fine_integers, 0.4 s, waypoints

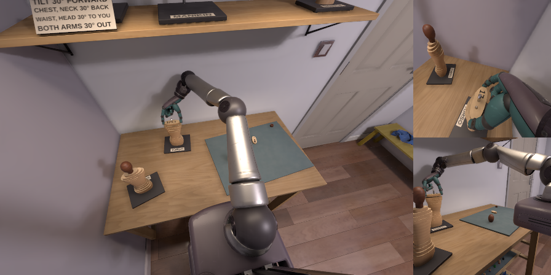R 626 199 209, -46 3 -89, 9 100 -1, 54, tips 15 0 125, 16 94 126, 6 45 63, -10 43 56, -22 42 50. Base. Camera 18 138 805, 60 -13 -79, -21 -98 0
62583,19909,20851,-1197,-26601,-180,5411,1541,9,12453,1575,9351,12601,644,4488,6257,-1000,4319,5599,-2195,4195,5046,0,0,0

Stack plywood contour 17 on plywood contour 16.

62594,19906,20424,-1203,-26615,-176,6911,1538,-1447,12246,1553,10626,12391,644,4388,6757,-1000,4119,5898,-2195,3995,5446,43,14,-1
